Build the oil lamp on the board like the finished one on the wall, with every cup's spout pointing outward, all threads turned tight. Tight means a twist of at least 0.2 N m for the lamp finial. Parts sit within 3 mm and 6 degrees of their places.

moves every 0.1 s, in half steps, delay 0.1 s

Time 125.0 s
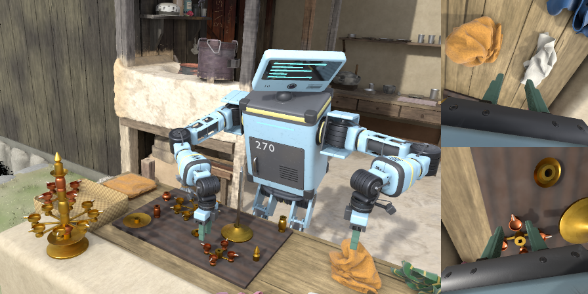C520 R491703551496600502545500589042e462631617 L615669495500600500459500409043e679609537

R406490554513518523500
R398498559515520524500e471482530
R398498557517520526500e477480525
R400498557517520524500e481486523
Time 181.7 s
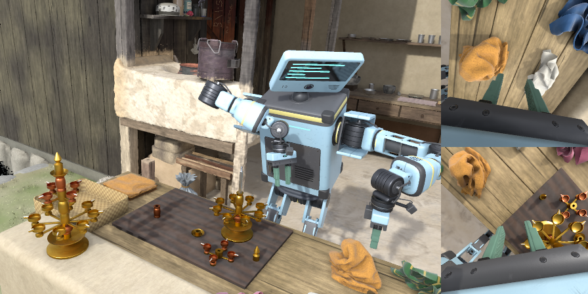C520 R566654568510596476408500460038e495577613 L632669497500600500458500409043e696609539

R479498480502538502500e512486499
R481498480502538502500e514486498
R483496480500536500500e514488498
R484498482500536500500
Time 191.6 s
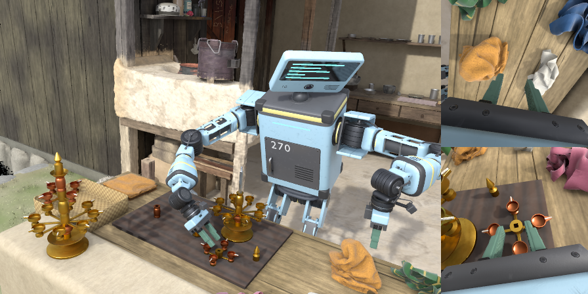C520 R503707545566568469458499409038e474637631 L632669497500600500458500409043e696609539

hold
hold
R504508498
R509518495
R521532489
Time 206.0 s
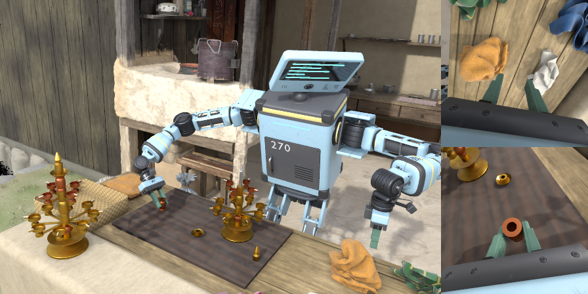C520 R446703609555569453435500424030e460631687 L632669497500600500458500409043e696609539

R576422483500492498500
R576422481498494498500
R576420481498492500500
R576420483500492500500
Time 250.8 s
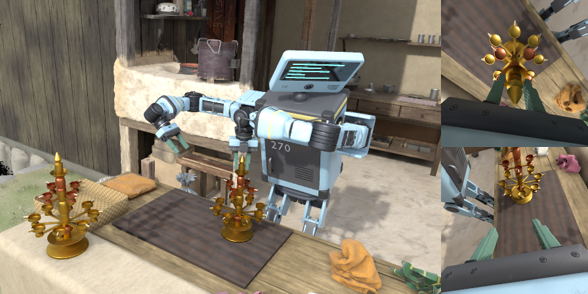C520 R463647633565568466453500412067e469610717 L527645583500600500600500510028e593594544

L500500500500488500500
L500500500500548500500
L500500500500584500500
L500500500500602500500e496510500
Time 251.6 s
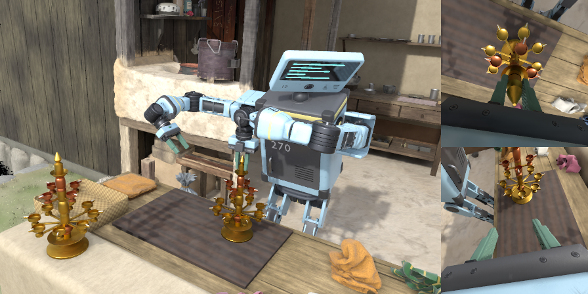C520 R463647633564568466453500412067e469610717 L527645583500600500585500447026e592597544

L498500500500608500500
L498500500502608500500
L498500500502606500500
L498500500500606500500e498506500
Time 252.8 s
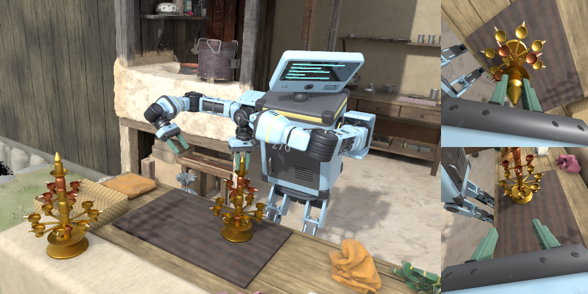C520 R463647633564568466453500412067e469610717 L527646583500600499401500487026e591603543

L498498500500606500500
L498498500500606500500e500502500
L498498500500608500500
L498498500500608498500
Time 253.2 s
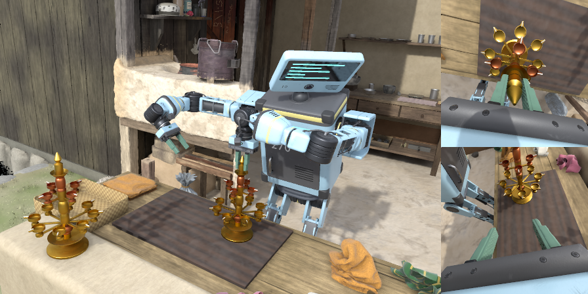C520 R463647633565568466453500412067e469610717 L527646583499600499422500563026e591604543

L498498500500606498500
L498498500500604500500e500500500
L498498500500594500500
L498498500500578500500
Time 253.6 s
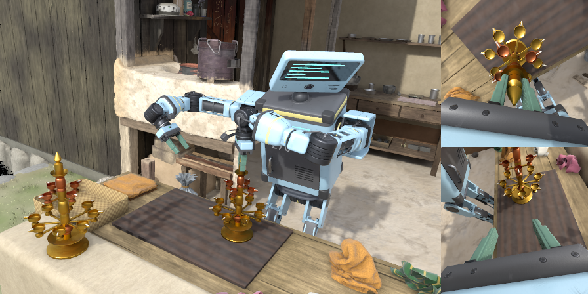C520 R463647633565568466453500412067e469610717 L527646583500600499492501600026e591605543

L498498500500546500500
L498498500500516500500
hold
hold
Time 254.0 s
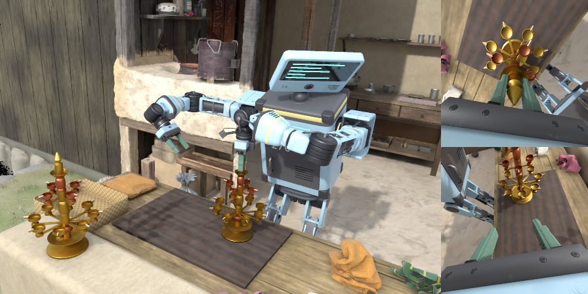C520 R463647633565568466453500412067e469610717 L527646583500600499529501596026e591606543

L498498500500504500510
hold
L498498500500474500500
L500500500500438500500e502492500
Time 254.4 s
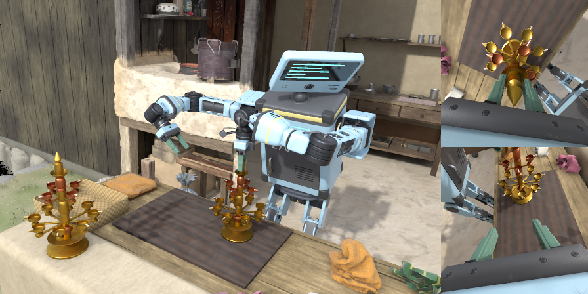C520 R463647633565568466453500412067e469610717 L527646583499600499531501595036e591606543

L502500500500412500500
L502500500500398500500
L500502500500394500500
L500500500500392500500e500492500
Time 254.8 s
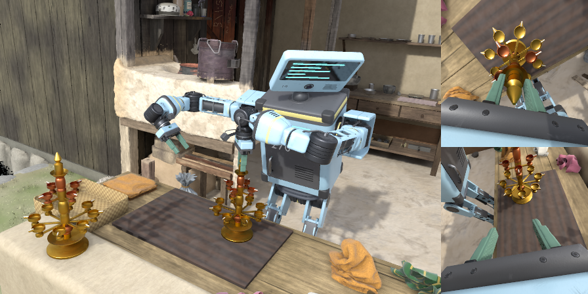C520 R463647633565568466453500412067e469610717 L527646583499600499471500596036e591605543

L500500500500392500500
L500500500500392500500
L500500500500392500500e498492502
L500500500500392500500
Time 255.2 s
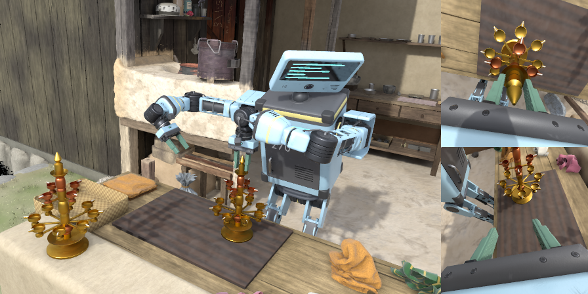C520 R463647633565568466453500412067e469610717 L527646583500600499410500544036e591604543

L500500500500392500500
L500500500500392500500e502490500
L500500500500392500500
L500500500500392500500
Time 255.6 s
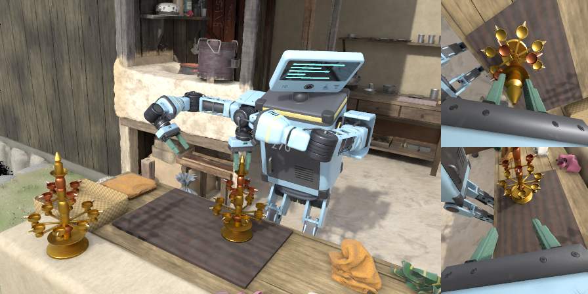C520 R463647633565568466453500412067e469610717 L527646583500600499407500464036e591602543

L500500502500392500500
L500500500500392500500e502488500
L500500500500392500500
L502500500500392500500
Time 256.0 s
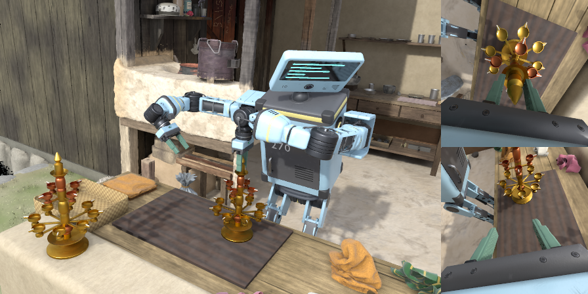C520 R463647633565568466453500412067e469610717 L527646583500600499463499407036e592601543

L502500500500392500500e504490500
L500500500500392500500
L498500500500392500500
L500500500500392500500e502488500
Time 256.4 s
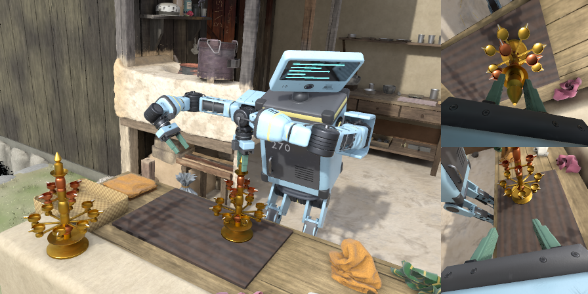C520 R463647633564568466453500412067e469610717 L527645583500600500543500410036e592598543

L500498500500392500500
L500500500500392500500
L500500500500392500500e504484501
L500500500500394500464
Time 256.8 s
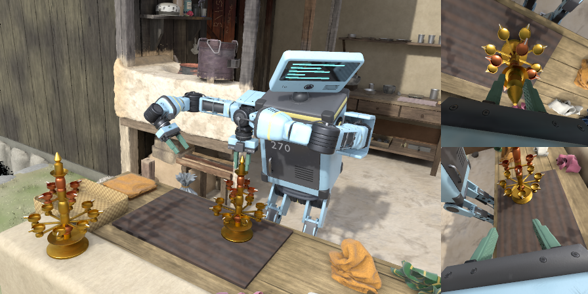C520 R463647633565568466453500412067e469610717 L527646583500600500595500470036e592596544

L500500500500406500500
L500502500500428500500
L500502500500486500500
L500502500500548500500e502502498
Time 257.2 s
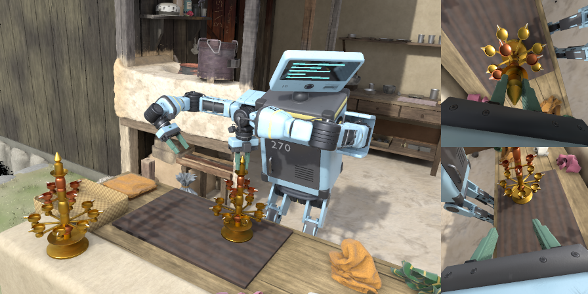C520 R463647633565568466453500412067e469610717 L527645583500600500593500538026e593594544

L500502500500586500500
L500502500500602500500
L500502500500608500500
L500502500500610500500e500512498
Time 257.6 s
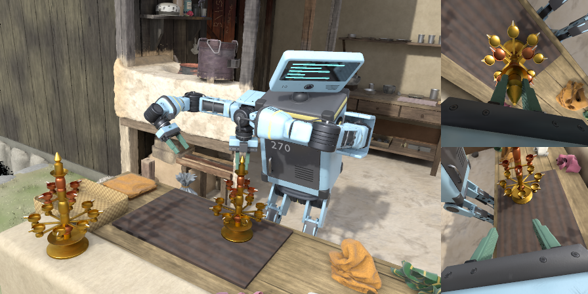C520 R463647633565568466453500412067e469610717 L527645583500600500599500486026e593595544

L498502500500610500500
L498502500502608500500
L498502500502608500500e498508500
L498502500500608500500
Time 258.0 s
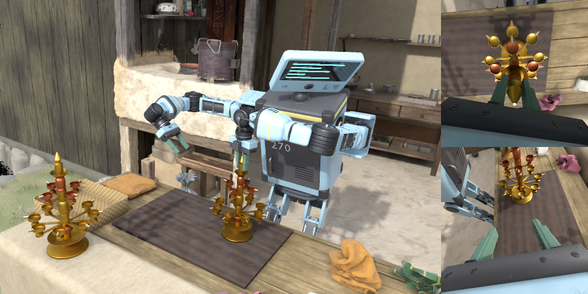C520 R463647633564568466453500412067e469610717 L527645583500600500557500418026e592598543

L498502500500608500500
L498502500502608500500
L498502500502608500500
L498502500502608500500e498506500
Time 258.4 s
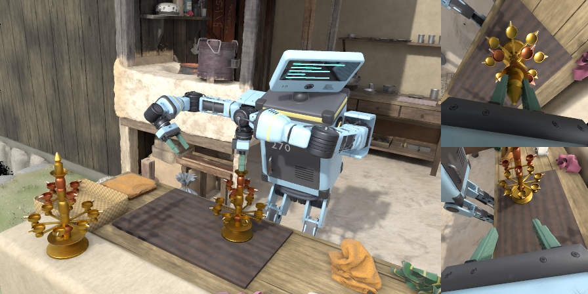C520 R463647633565568466453500412067e469610717 L527646583501600499479499402026e592600543

L498502500502608500500
L498502502502608500500
L498502502502608500500
L498502502502608500500e498506500
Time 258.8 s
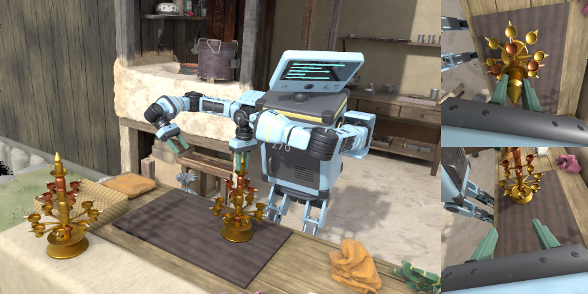C520 R463647633565568466453500412067e469610717 L527646583500600499414500448026e591602543

L498502502500608500500
L498502502500608500500
L498502502500608500500
L500502502500608500500e500502500
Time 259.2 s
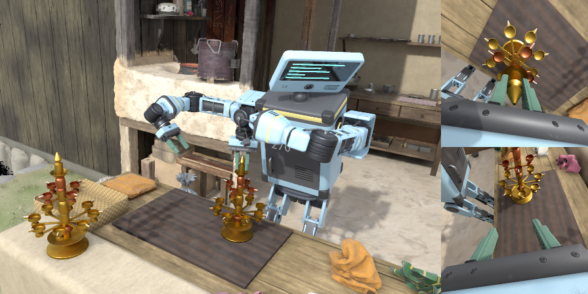C520 R463647633565568466453500412067e469610717 L527646583500600499404500527026e591604543

L500502502500606500500
L500502502500606500500
L500502502500608500500
L500500502500606500500
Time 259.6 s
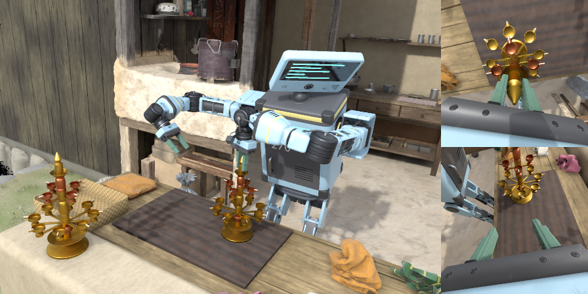C520 R463647633565568466453500412067e469610717 L527646583499600499453500588026e591605543

L500500500500596500500e500500500
L500500500500578500500
L500500500500546500500
hold
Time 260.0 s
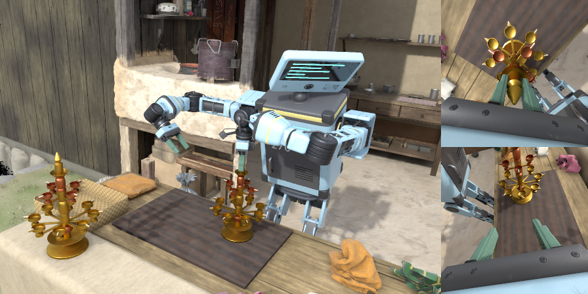C520 R463647633565568466453500412067e469610717 L527646583499600500522501598026e591606543

hold
hold
L500500500500504500515
hold
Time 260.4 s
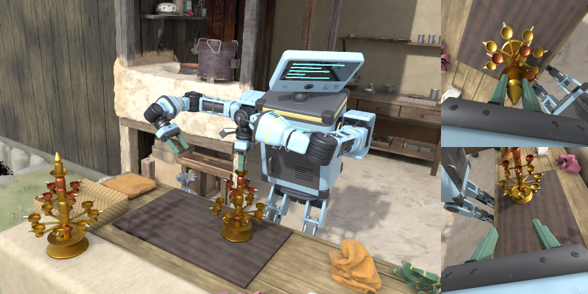C520 R463647633565568466453500412067e469610717 L527646583499600500528501596026e591606543

hold
hold
L500496500
L500490500
L500470500
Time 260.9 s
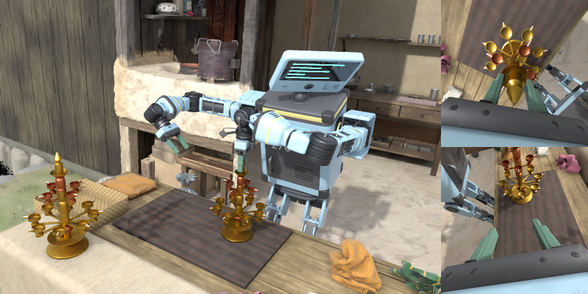C520 R463647633565568466453500412067e469610717 L527645583499600500529501596041e591606543

L502444500500498500500e503448506
L514434500500494498500e514434500
L536442500500490500500e523448491
L558460499500482500500e541470475
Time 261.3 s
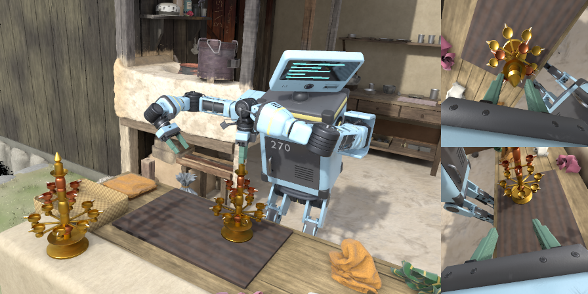C520 R463647633565568466453500412067e469610717 L528635583499600499527501596041e592596544

L580476498500474500500e562462466
L595488498500472500500e572466463
L598492498500470498500e572478465
L593494499502472498500e567488470
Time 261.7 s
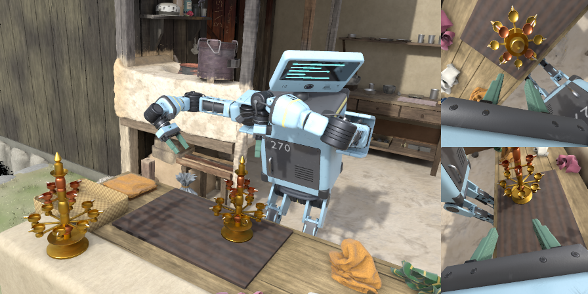C520 R463647633565568466453500412067e469610717 L545629583499600499511501599041e605589537

L585492500502474500500
L566496500500480498500
L540496499500488498500
L518498500500494498500
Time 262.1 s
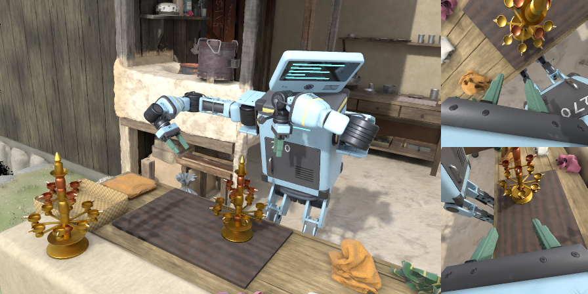C520 R463647633565568466453500412067e469610717 L563627583499600499491501600041e618586531

hold
hold
L500502500
hold
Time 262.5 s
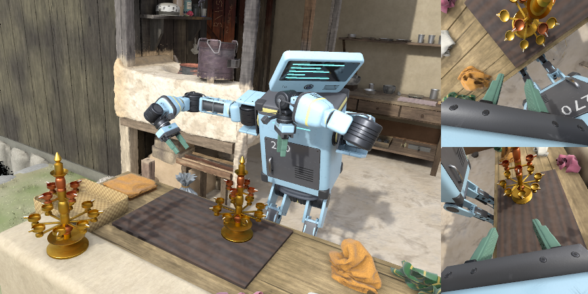C520 R463647633565568466453500412067e469610717 L565627583500600499489501599041e620586530

hold
hold
hold
hold
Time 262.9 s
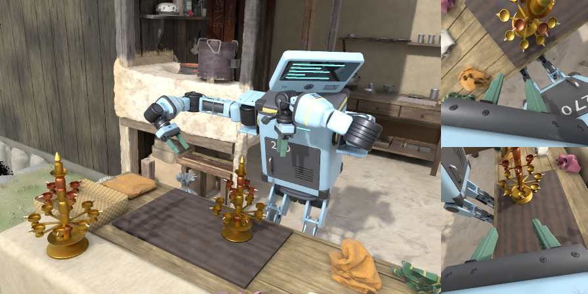C520 R463647633565568466453500412067e469610717 L565627583500600499489501599041e620586530

hold
hold
hold
hold
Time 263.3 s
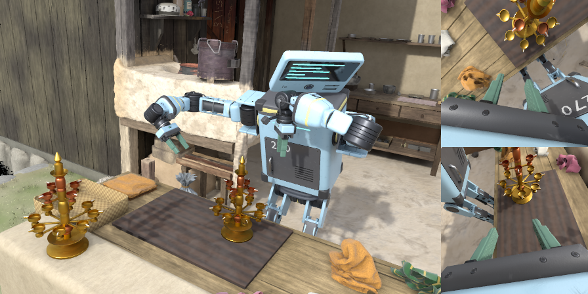C520 R463647633565568466453500412067e469610717 L565627583500600499489501599041e620586530

done
